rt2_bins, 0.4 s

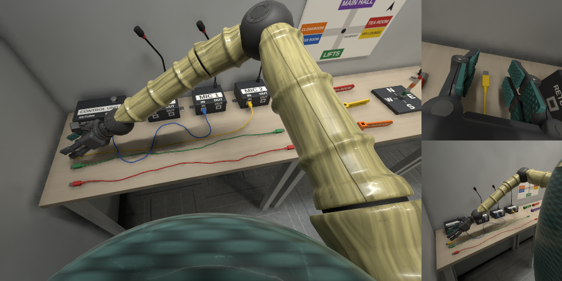R 541 481 72, -4 88 -48, 100 5 0, 49. Base. Camera 124 -1 635, 61 -1 -79, -1 -100 0

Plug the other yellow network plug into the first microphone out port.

0 129 132 111 128 128 155 187 128 128 128
